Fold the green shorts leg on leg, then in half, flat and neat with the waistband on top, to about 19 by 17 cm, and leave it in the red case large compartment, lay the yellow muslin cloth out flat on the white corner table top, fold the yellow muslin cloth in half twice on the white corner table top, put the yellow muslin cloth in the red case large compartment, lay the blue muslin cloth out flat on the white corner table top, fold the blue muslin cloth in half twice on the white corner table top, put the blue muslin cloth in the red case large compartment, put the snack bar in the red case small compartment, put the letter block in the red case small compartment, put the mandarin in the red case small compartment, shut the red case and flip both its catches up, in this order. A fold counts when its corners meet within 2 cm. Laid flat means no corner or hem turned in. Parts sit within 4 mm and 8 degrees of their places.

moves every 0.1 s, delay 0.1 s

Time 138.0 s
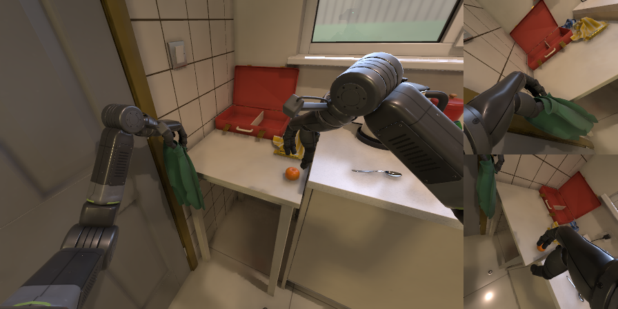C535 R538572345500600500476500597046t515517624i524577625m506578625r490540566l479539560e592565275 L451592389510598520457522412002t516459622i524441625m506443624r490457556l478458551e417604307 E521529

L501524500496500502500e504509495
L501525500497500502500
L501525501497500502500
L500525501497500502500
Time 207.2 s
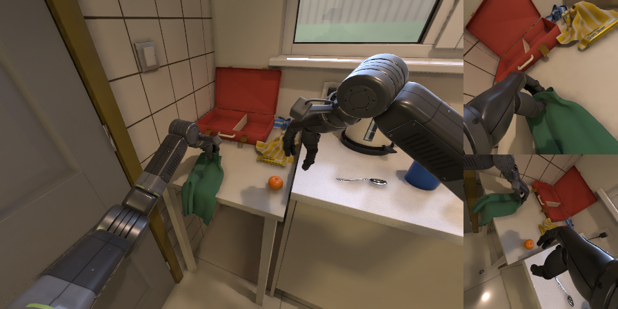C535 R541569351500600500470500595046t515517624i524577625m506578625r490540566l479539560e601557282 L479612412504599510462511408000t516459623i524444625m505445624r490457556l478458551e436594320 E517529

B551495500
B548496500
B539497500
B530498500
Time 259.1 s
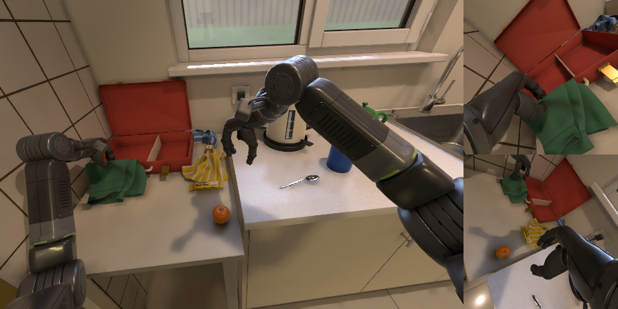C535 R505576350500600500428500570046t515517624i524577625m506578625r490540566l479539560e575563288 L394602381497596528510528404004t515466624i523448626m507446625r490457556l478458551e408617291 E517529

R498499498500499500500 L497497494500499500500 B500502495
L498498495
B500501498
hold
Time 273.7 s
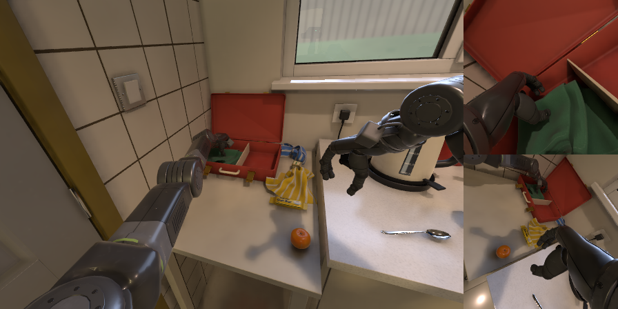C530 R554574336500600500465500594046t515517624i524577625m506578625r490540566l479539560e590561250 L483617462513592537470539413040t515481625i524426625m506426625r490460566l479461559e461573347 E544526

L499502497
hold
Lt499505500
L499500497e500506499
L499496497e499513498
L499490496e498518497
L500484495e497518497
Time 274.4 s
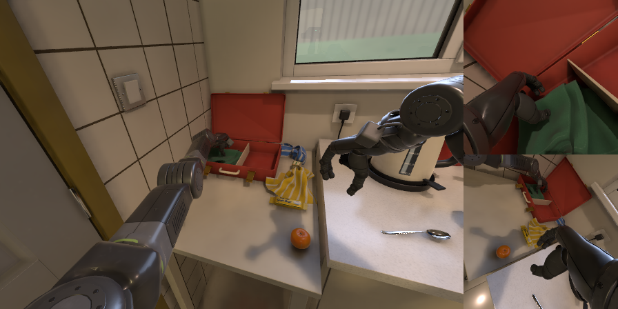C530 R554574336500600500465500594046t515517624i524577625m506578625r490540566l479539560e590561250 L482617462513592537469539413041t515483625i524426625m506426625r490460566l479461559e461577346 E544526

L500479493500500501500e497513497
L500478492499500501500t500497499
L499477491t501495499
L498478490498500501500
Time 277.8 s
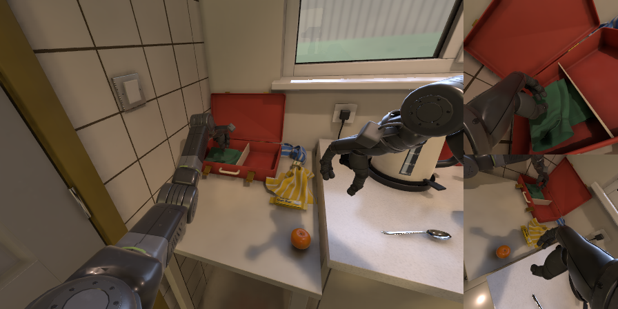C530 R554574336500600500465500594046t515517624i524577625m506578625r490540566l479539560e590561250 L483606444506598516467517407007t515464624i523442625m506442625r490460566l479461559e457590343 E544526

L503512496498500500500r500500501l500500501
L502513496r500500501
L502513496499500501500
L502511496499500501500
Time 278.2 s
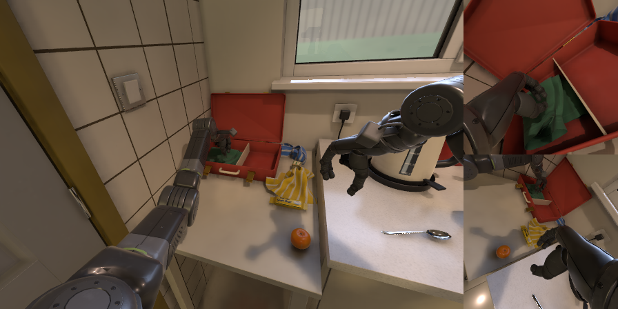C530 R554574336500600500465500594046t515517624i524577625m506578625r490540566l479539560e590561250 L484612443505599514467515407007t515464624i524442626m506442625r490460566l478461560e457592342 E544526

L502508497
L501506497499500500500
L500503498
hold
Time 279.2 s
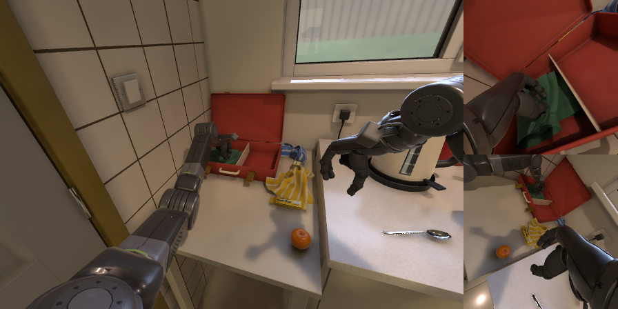C530 R554574336500600500465500594046t515517624i524577625m506578625r490540566l479539560e590561250 L484615442505599513467514406007t515464624i524442626m506442625r490460566l478461560e456594341 E544526

L499500493
L499500493
L499499493
L499500493
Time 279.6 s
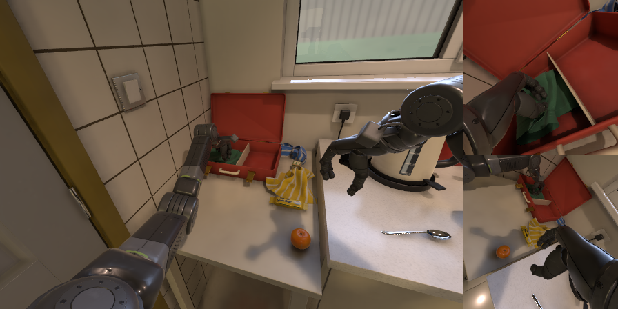C530 R554574336500600500465500594046t515517624i524577625m506578625r490540566l479539560e590561250 L484616440505599513467514406007t515464624i524442626m506442625r490460566l478461560e455597340 E544526

L499499493499500501500
L499499492
L499499492
L499500493499500500500
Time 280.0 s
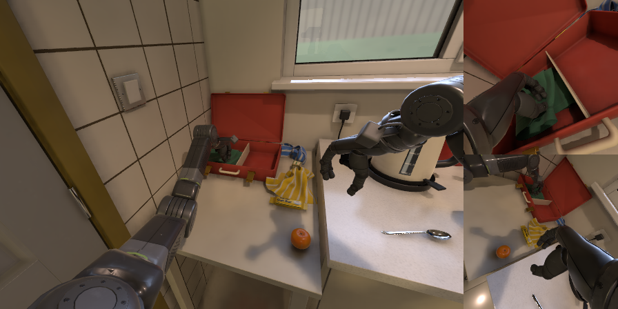C530 R554574336500600500465500594046t515517624i524577625m506578625r490540566l479539560e590561250 L483616437504599512467513406007t515464624i524442626m506442625r490460566l478461560e454599339 E544526

L499499493
L499499493
L500499493499500500500
L500498493
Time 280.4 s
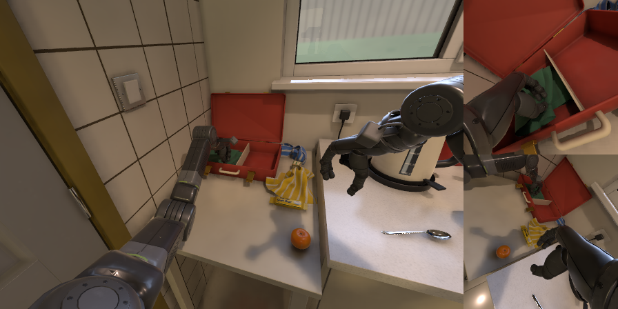C530 R554574336500600500465500594046t515517624i524577625m506578625r490540566l479539560e590561250 L483617435504599511467512406007t515464624i524442626m506442625r490460566l478461560e453600338 E544526

L500498494
L500498495
hold
hold
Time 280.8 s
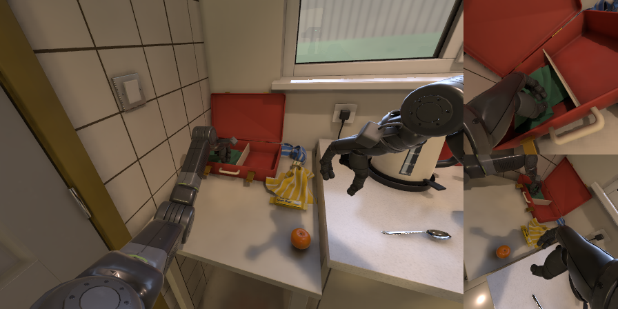C530 R554574336500600500465500594046t515517624i524577625m506578625r490540566l479539560e590561250 L483616434504599510467511406007t515464624i524442626m506442625r490460566l478461560e452601337 E544526

hold
L500494499
L500488499499501501500
L499480499
L499475499
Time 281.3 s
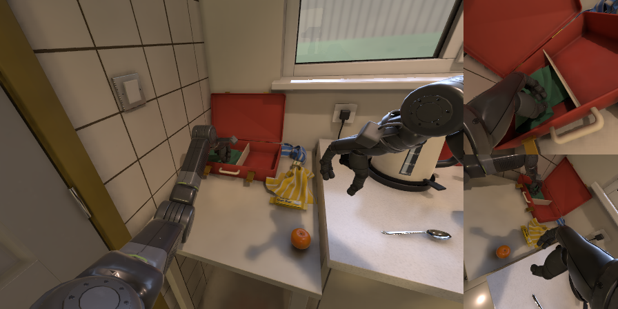C530 R554574336500600500465500594046t515517624i524577625m506578625r490540566l479539560e590561250 L483614434503600509467510406007t515464624i524442626m506442625r490460566l478461560e453599339 E544526

L499473499501500500500
L499472500502500499500
L498473500503500499500
L498473501503500499500
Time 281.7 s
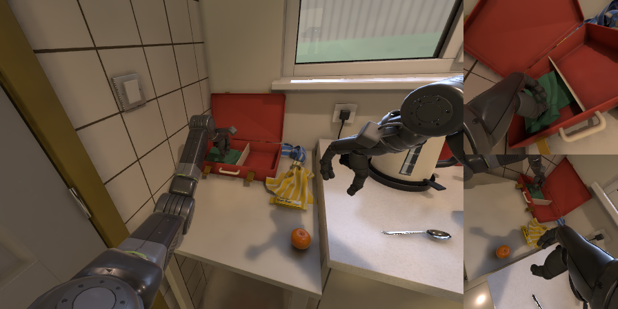C530 R554574336500600500465500594046t515517624i524577625m506578625r490540566l479539560e590561250 L483604434504599511467512406007t515464624i524442626m506442625r490460566l478461560e453594341 E544526

L498473502503500499500
L498473503503500499500
L498478502
L498485501502500500500
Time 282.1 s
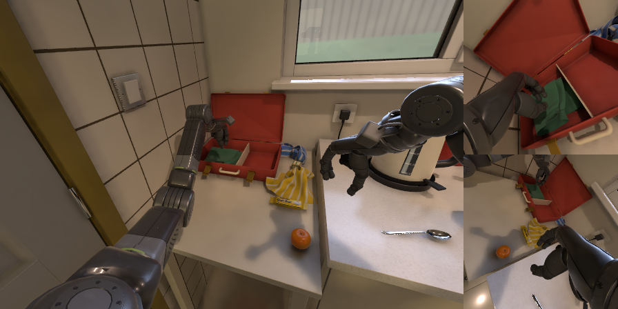C530 R554574336500600500465500594046t515517624i524577625m506578625r490540566l479539560e590561250 L482594436505599515467516407007t515464624i524442626m506442625r490460566l478461560e454590343 E544526

L499491500
hold
L500498499
hold
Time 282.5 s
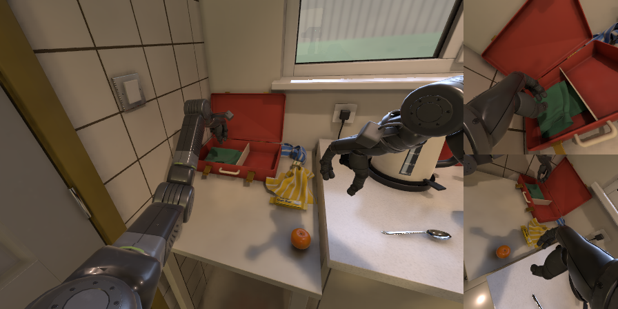C530 R554574336500600500465500594046t515517624i524577625m506578625r490540566l479539560e590561250 L481591436505599516467517407007t515464624i524442626m506442625r490460566l478461560e454589343 E544526

hold
L500502499
L500506501499500500500
L500513503
L501516504498499500500
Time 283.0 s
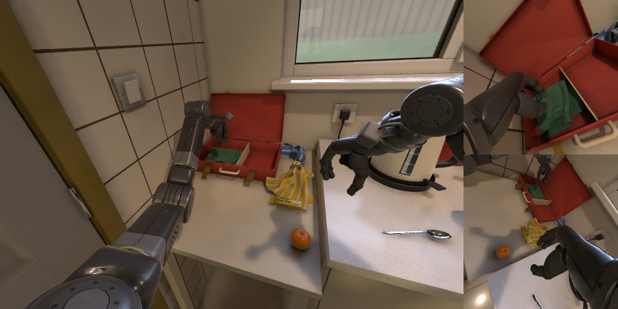C530 R554574336500600500465500594046t515517624i524577625m506578625r490540566l479539560e590561250 L481594437505599515467516407007t515464624i524442626m506442625r490460566l478461560e454589343 E544526

L501519503
L501519503498500500500
L500520502
L500519501498500501500
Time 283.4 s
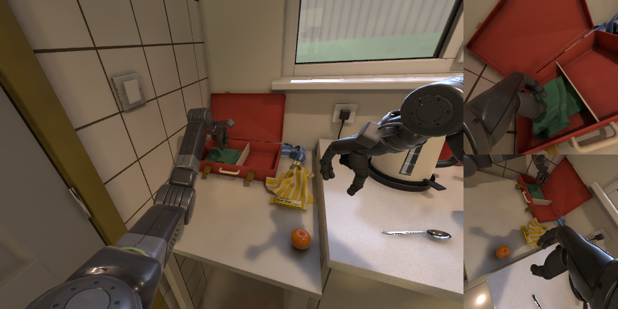C530 R554574336500600500465500594046t515517624i524577625m506578625r490540566l479539560e590561250 L482602439505599512467513406007t515464624i524442626m506442625r490460566l478461560e455590342 E544526

L500520499
L501519498
L501520498499500500500
L500518499
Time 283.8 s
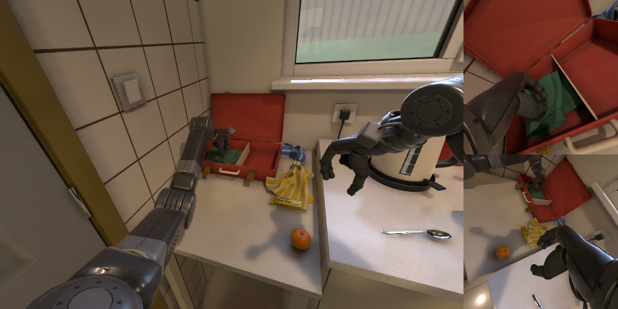C530 R554574336500600500465500594046t515517624i524577625m506578625r490540566l479539560e590561250 L482611439504599510467511406007t515464624i524442626m506442625r490460566l478461560e455593341 E544526

L500515499
L500510498
L500504498
hold
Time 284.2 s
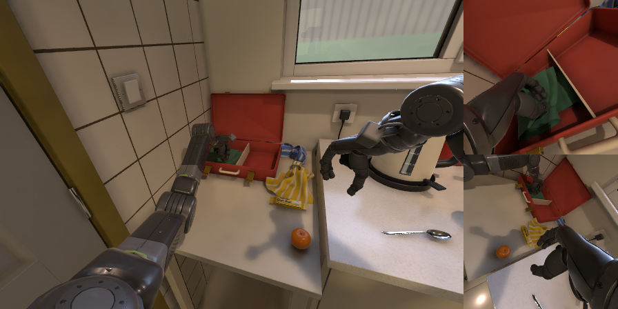C530 R554574336500600500465500594046t515517624i524577625m506578625r490540566l479539560e590561250 L482616439504599510467511406007t515464624i524442626m506442625r490460566l478461560e454595340 E544526

hold
L500499498
L500500497499500501500
L500500496
L501500495499500501500
L501500494
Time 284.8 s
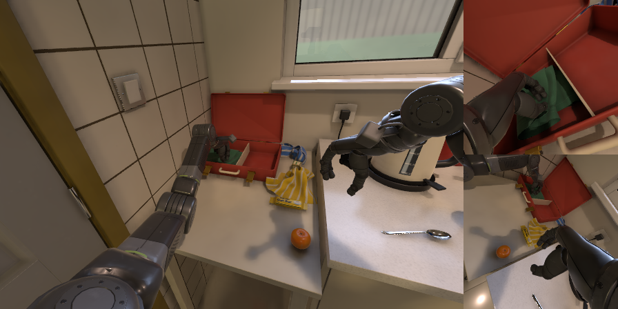C530 R554574336500600500465500594046t515517624i524577625m506578625r490540566l479539560e590561250 L482617439503600509467509406007t515464624i524442626m506442625r490460566l478461560e454596340 E544526

L501499494499500500500
L501498494499500500500
L501498494
L501498493
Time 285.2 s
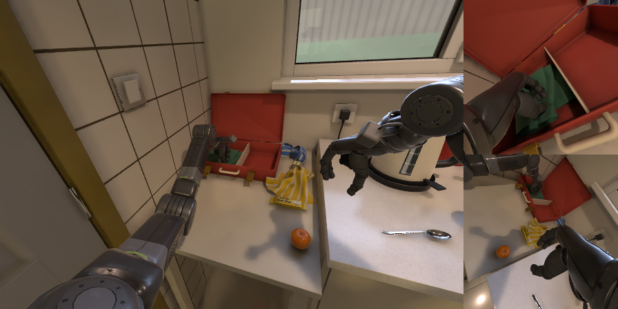C530 R554574336500600500465500594046t515517624i524577625m506578625r490540566l479539560e590561250 L482617437503600508467508406007t515464624i524442626m506442625r490460566l478461560e454597339 E544526

L501498493
L501498493
L501498494499500500500t500501500
L502498494
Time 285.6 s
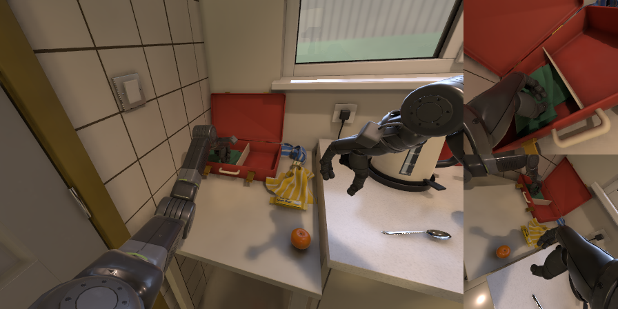C530 R554574336500600500465500594046t515517624i524577625m506578625r490540566l479539560e590561250 L482617435503600508467508406007t515464624i524442626m506442625r490460566l478461560e453599338 E544526

L502499493
L502499493
L502498494
L501498495
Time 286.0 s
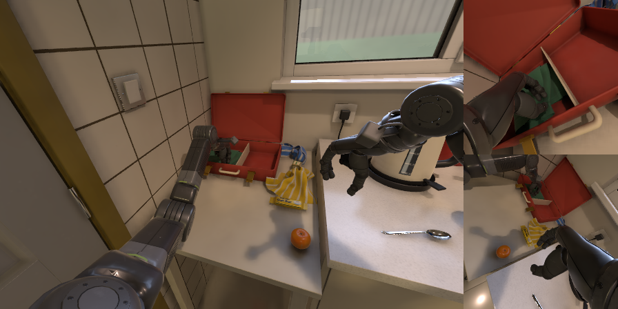C530 R554574336500600500465500594046t515517624i524577625m506578625r490540566l479539560e590561250 L483617433503600507467507406008t515465624i524442626m506442625r490460566l478461560e453600338 E544526

L501498496500500501500
hold
hold
hold
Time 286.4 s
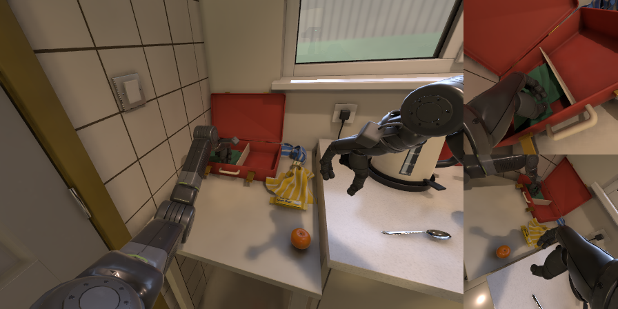C530 R554574336500600500465500594046t515517624i524577625m506578625r490540566l479539560e590561250 L484617432502600507467507406008t515465624i524442626m506442625r490460566l478461560e453601338 E544526

L500494498
L500489498
L500481499
L500476499500500499500
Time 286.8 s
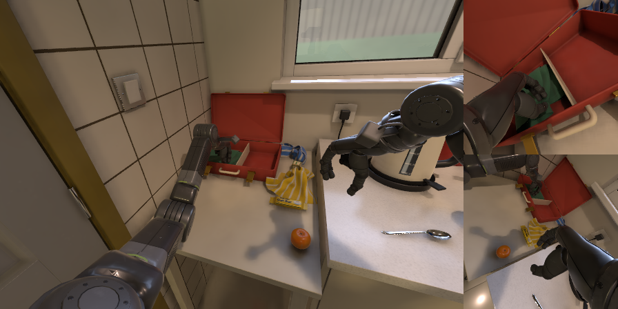C530 R554574336500600500465500594046t515517624i524577625m506578625r490540566l479539560e590561250 L484614432502600507467507406008t515465624i524442626m506442625r490460566l478461560e453599338 E544526

L500473499501500499500
L500473499t500502500i500497500m500497500
L501473499502500499500t500508500i500492500m500492500
L502473499503500499500t500513500i500487500m500487500
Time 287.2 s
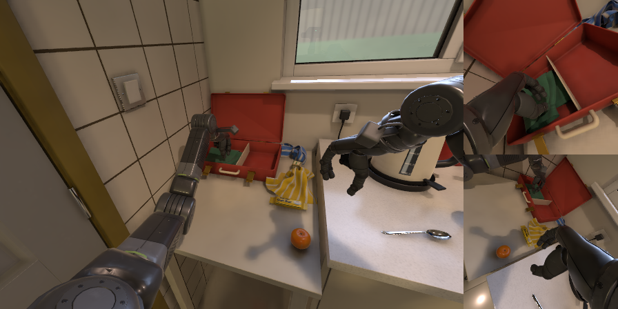C530 R554574336500600500465500594046t515517624i524577625m506578625r490540566l479539560e590561250 L484604432503600508467509406014t515468624i524438626m506438625r490460566l478461560e454595341 E544526

L502473498503500499500t500516500i500485500m500485500
L502474498503500499500t500511500
L503479498503500499500
L503485498
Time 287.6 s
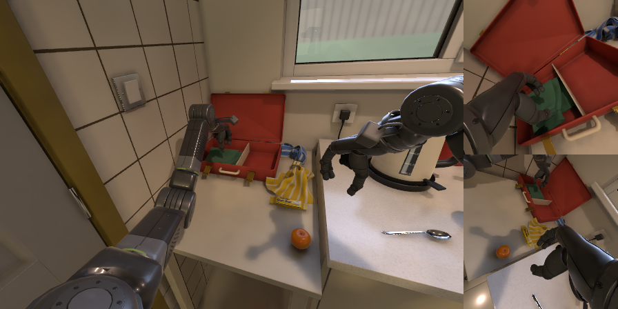C530 R554574336500600500465500594046t515517624i524577625m506578625r490540566l479539560e590561250 L485594432505599512467513406044t515483624i524424626m506424625r490460566l478461560e455592342 E544526

L501491499
L500496499
hold
hold
hold
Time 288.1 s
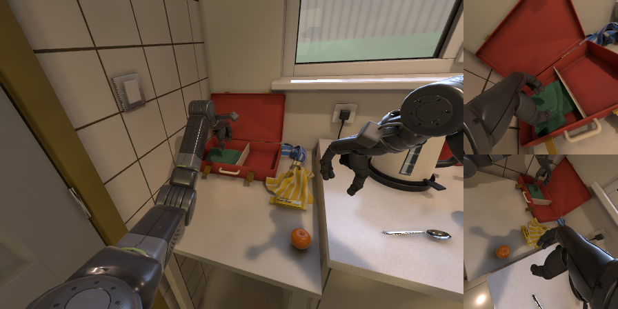C530 R554574336500600500465500594046t515517624i524577625m506578625r490540566l479539560e590561250 L485593432505599512467513406045t515483624i524423626m506423625r490460566l478461560e455591342 E544526

L504498494500501500500
L508498489500503500500
L513498484499504501500
L516497481499505501500
L519497478498506501500
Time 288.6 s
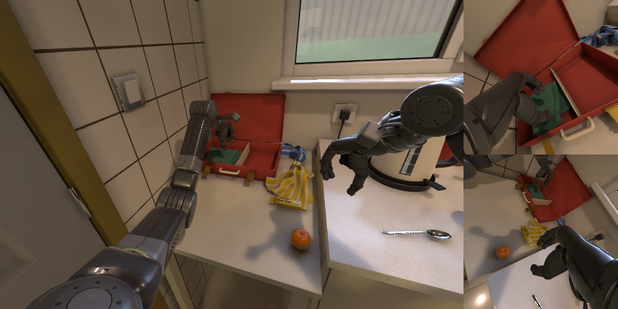C530 R554574336500600500465500594046t515517624i524577625m506578625r490540566l479539560e590561250 L489592428504599512464512408045t515483624i524423626m506423625r490460566l478461560e456593341 E544526

L519498476498506501500
L519499475498506501500
L520499475498506501500
L520498476498507500500
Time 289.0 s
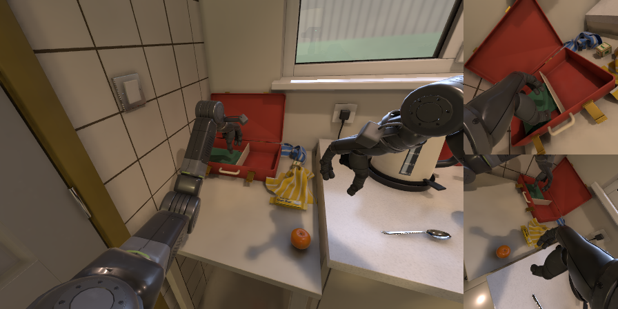C530 R554574336500600500465500594046t515517624i524577625m506578625r490540566l479539560e590561250 L496592419504600509456510411045t515483624i524423626m506423625r490460566l478461560e458597340 E544526

L520498475498507500500
L519499475498507501500
L519499476498506501500
L519501476498506501500
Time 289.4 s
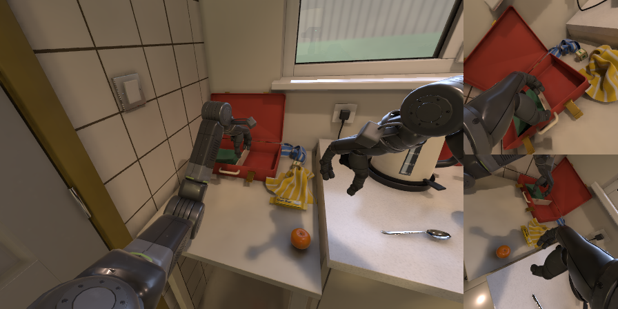C530 R554574336500600500465500594046t515517624i524577625m506578625r490540566l479539560e590561250 L504592409504600506448507415045t515483624i524423626m506423625r490460566l478461560e460599338 E544526

L519503476498506501500
L519506476499507501500
L518508476498507501500
L518510476498507502500
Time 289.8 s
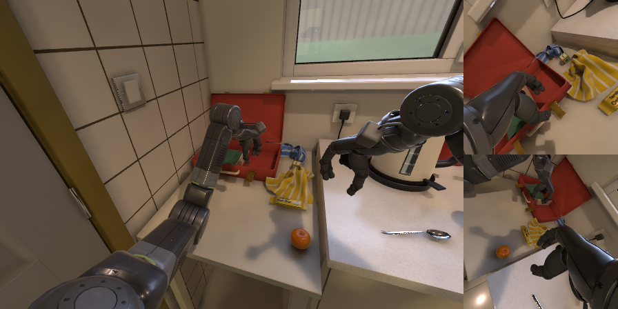C530 R554574336500600500465500594046t515517624i524577625m506578625r490540566l479539560e590561250 L512595400503600504440505420045t515483624i524423626m506423625r490460566l478461560e463603336 E544526

L518511477498507502500
L517512478499506501500
L515511480499505501500
L512508483499505501500
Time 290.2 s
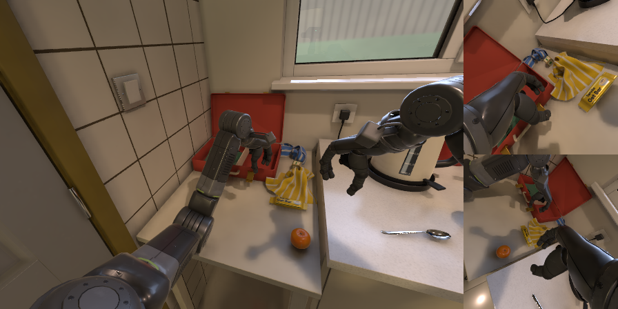C530 R554574336500600500465500594046t515517624i524577625m506578625r490540566l479539560e590561250 L519600391501600502433502426045t515483624i524423626m506423625r490460566l478461560e465607333 E544526

L509506487499504500500
L505503493499502500500
hold
hold
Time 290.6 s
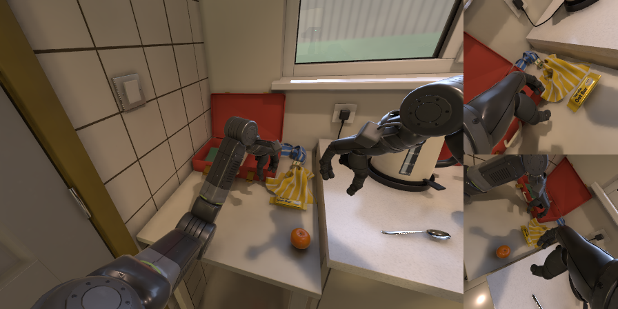C530 R554574336500600500465500594046t515517624i524577625m506578625r490540566l479539560e590561250 L522602387500600500430500429045t515483624i524423626m506423625r490460566l478461560e465608332 E544526

L500498498
hold
Le495498502
Le483493507
Le473487511
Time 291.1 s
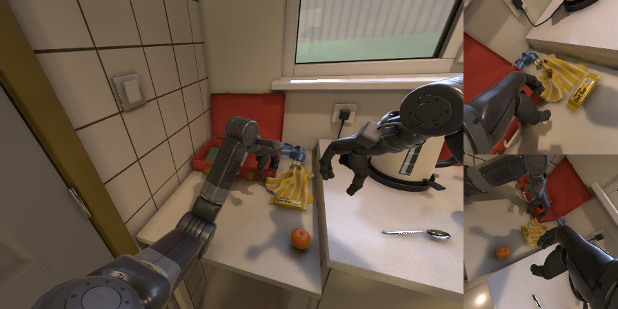C530 R554574336500600500465500594046t515517624i524577625m506578625r490540566l479539560e590561250 L522602387500600500430500429045t515483624i524423626m506423625r490460566l478461560e463607333 E544526

Le469483512
L500498499e470481511
Le471479510
Le477482507
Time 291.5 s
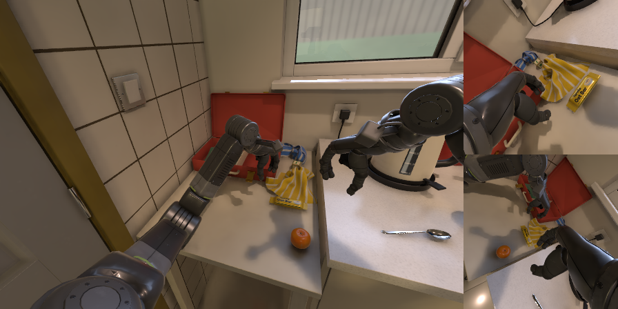C530 R554574336500600500465500594046t515517624i524577625m506578625r490540566l479539560e590561250 L522602387500600500430500428045t515483624i524423626m506423625r490460566l478461560e451600338 E544526

hold
hold
L500499499
hold
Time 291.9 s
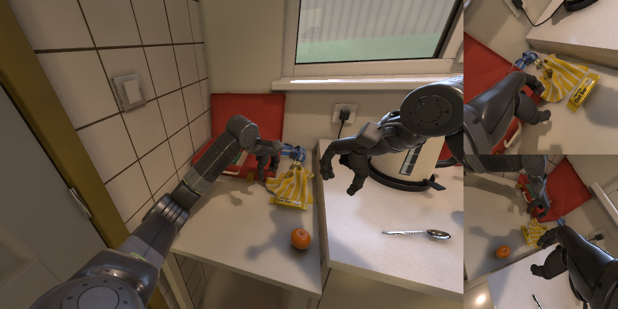C530 R554574336500600500465500594046t515517624i524577625m506578625r490540566l479539560e590561250 L522602387500600500430500428045t515483624i524423626m506423625r490460566l478461560e448597339 E544526

hold
L500500499501502501500t500496500i500503500m500503500
L501501500502505501500i500502500m500502500l501500499
L501504502503508502500t501490499i500505499m500505499r500500498l501500498
L501505503504510503500t500499500i500501500m500501500r500500499l501500500
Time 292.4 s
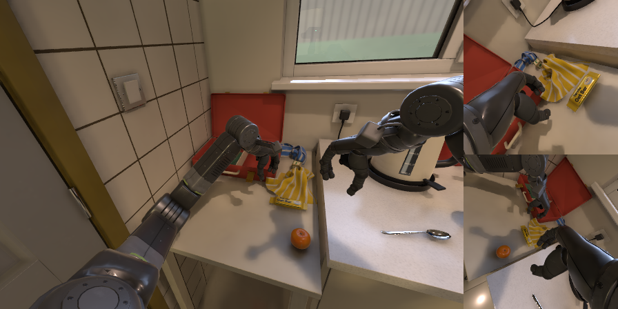C530 R554574336500600500466500594046t515517624i524577625m506578625r490540566l479539560e590561250 L522603388499600502426501433037t515478624i524426625m506426625r490460566l479461559e448597339 E544526

L501507503505511504500t500493499i500505499m500504499r500500499l500500499
L501507503506512503500t500502500i500501500m500500501r500500501l500500501
L501508503506512503500
L501509502505513504500m500499500
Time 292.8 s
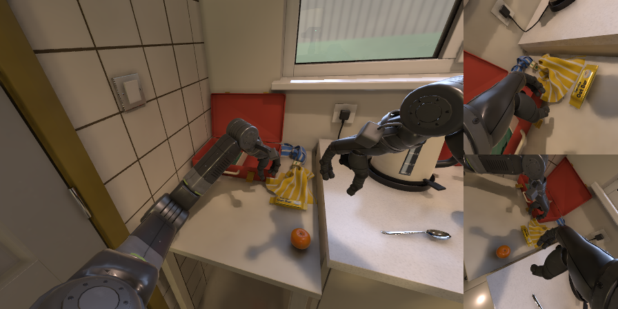C530 R554574336500600500465500594046t515517624i524577625m506578625r490540566l479539560e590561250 L522607390495599510416501446033t515477624i524429625m506428626r490460566l479461559e447597339 E544526

L501509501504512504500i500499500
L501510501504510503500
L501510500503507501500
L500510499503505501500
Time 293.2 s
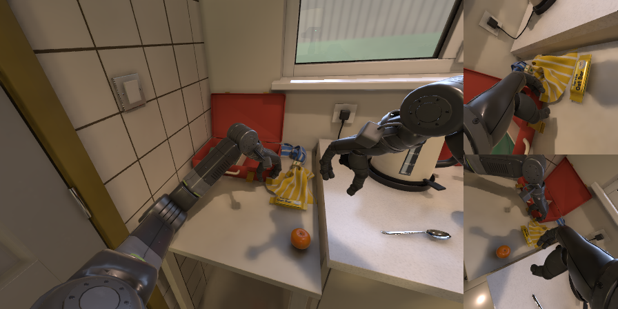C530 R554574336500600500465500594046t515517624i524577625m506578625r490540566l479539560e590561250 L523611391492598516409500458035t515478624i524428625m506428625r490460566l479461560e446598338 E544526

L500509500502504500500
L501509499502504501500
L501508499501503500500
L501505498501503500500
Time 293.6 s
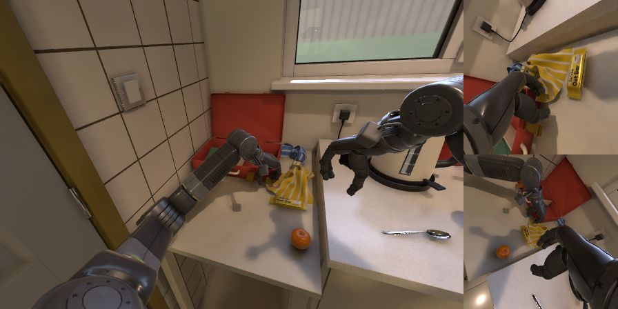C530 R554574336500600500465500594046t515517624i524577625m506578625r490540566l479539560e590561250 L523615392492598519407500463035t515478624i524428625m506428625r490460566l479461560e444600337 E544526

L500502499
hold
hold
hold
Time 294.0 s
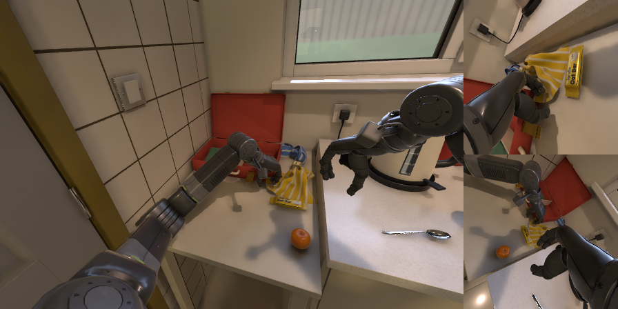C530 R554574336500600500465500594046t515517624i524577625m506578625r490540566l479539560e590561250 L523616392493598520406500465035t515478624i524428625m506428625r490460566l479461560e444600337 E544526

L500499498
L500500498
L500501499
L500501499
L500502498
L500503498
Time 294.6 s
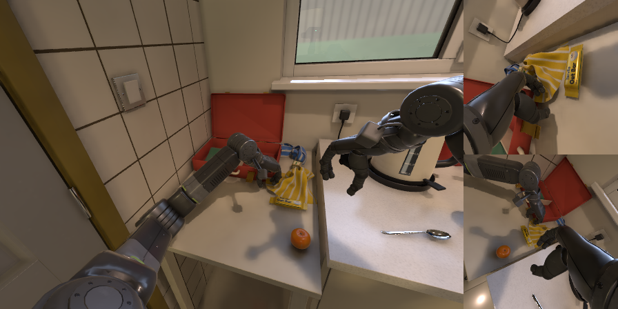C530 R554574336500600500465500594046t515517624i524577625m506578625r490540566l479539560e590561250 L523617392493598520406500465035t515478624i524428625m506428625r490460566l479461560e444600337 E544526

L500503499
L500502499
L500503499
L500503498
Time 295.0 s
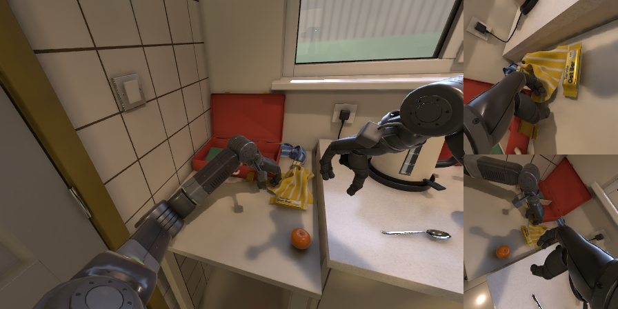C530 R554574336500600500465500594046t515517624i524577625m506578625r490540566l479539560e590561250 L523619392493598520406500465035t515478624i524428625m506428625r490460566l479461560e443601336 E544526

L500503498
L500503498500499501500
L500503499
L500503499
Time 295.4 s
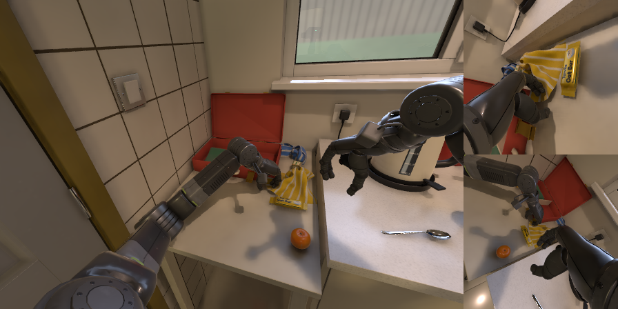C530 R554574336500600500465500594046t515517624i524577625m506578625r490540566l479539560e590561250 L523621392492598519407500464035t515478624i524428625m506428625r490460566l479461560e444602336 E544526

L499503499
L499503498
L500502499
L500503499
